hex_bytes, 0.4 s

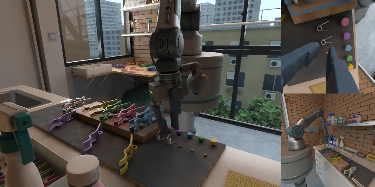R 93 268 542, 9 99 5, 93 -11 36, 22. Base. Camera 347, -1 28 96, 100 3 0

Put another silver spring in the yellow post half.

7C280888C8048017D3C16800800800
